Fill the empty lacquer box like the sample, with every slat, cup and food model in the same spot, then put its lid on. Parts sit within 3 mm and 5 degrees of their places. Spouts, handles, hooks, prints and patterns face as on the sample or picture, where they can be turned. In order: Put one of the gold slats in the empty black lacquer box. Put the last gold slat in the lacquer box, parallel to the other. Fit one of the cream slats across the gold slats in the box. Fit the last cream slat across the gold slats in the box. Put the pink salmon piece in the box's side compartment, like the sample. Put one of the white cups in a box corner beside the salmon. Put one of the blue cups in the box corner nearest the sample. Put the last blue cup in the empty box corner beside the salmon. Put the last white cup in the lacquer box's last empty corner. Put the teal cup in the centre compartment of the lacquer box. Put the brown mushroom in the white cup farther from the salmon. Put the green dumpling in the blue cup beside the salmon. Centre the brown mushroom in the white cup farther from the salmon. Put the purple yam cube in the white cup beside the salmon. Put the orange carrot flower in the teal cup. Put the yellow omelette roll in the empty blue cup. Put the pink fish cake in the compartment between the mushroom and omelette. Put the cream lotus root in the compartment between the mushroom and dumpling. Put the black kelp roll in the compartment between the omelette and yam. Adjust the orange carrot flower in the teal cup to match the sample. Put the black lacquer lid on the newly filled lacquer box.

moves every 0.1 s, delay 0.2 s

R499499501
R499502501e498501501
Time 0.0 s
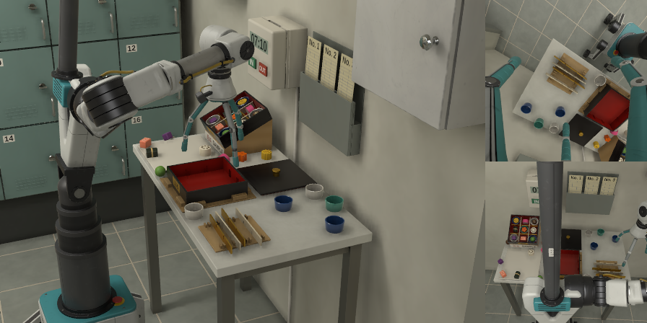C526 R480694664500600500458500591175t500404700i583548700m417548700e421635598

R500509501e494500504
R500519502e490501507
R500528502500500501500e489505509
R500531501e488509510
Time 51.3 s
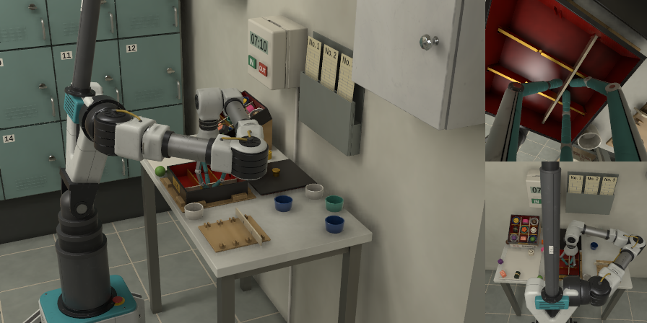C526 R469760742500600500536500407015t500486700i512507699m488507700e497697659

R506467486500489500500
R512463474500479500500
R518467462500469500500
R523475454500462499500e476489443
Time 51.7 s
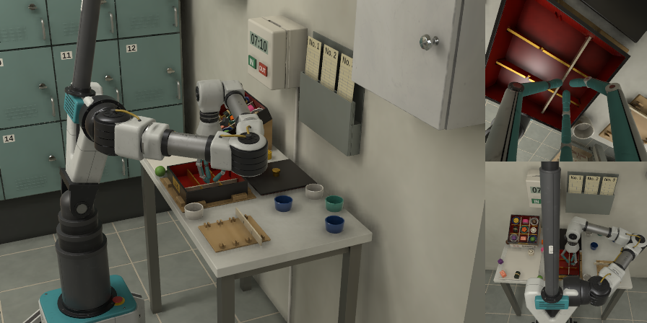C526 R470753740500600500542501409015t500486700i512507699m488507700e497694657

R525484449499459499500
R526490447499457500500
R526494446499456500500
R527497446499456500500
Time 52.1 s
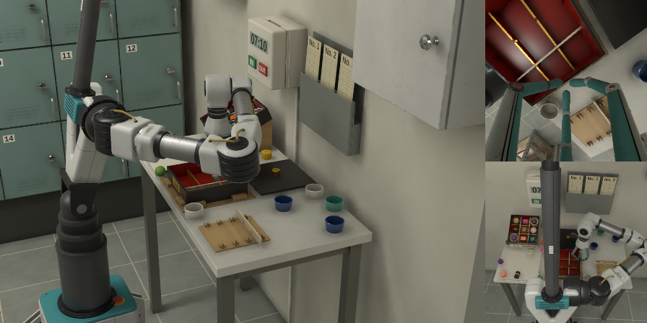C526 R479745723500600501578500437015t500486700i512507699m488507700e488690637

R527497446500456499500
R527497446499456499500
R526498446499456499500
R526499446499457500500
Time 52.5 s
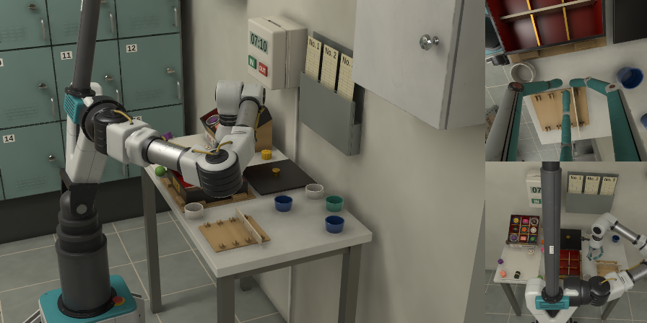C526 R487744708500600501597500475015t500486700i512507699m488507700e479690624

R526503447499460500500
R524507450499465500500
R518512463499476499500
R511514477
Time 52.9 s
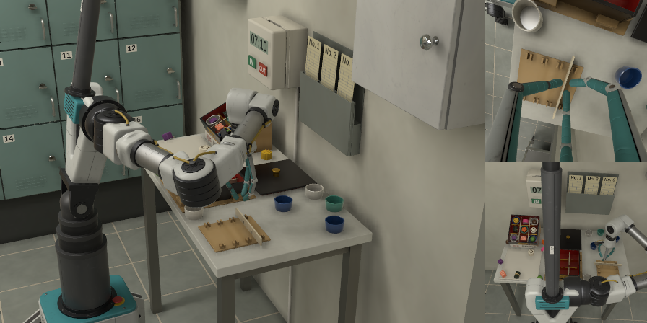C526 R495745691500600500598500520015t500486700i512507699m488507700e466690611

R504511490500494499500
R501506497500498500500
hold
hold
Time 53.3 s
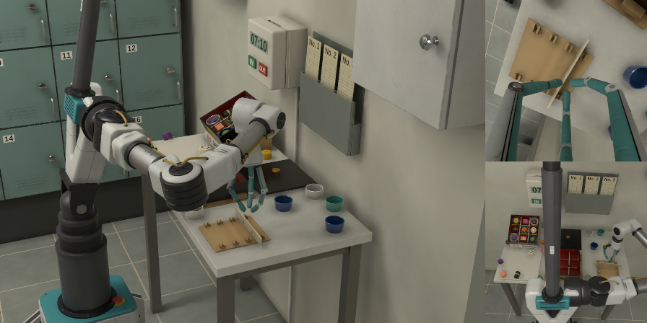C526 R499749683500600500593500536015t500486700i512507699m488507700e458690605

hold
hold
R499502501t500499500i502501501m499500500
R499508501
R500517502
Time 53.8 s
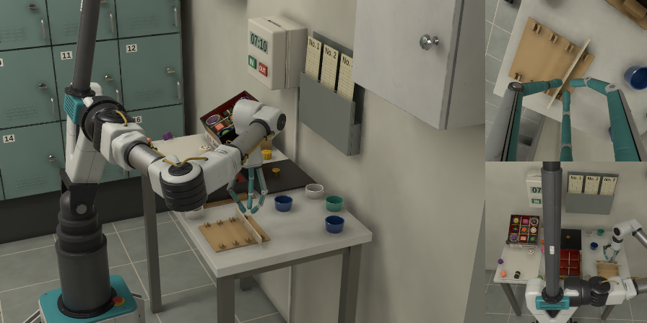C526 R499750683500600500593500536016t500485700i512507699m488507700e458690605

R500524502499500500500
R500525502
R499523501
R499517501
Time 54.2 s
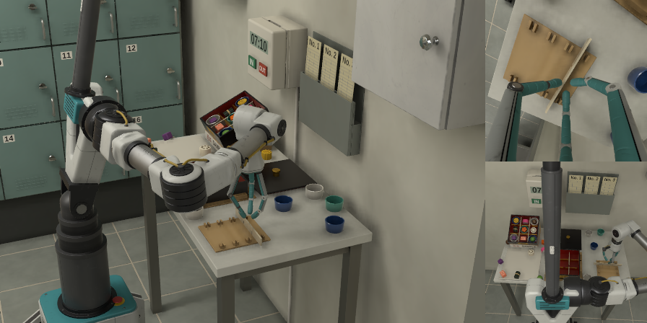C526 R500756683500600499593500536018t500485700i513508700m487507700e458691605

R499512500
hold
hold
hold
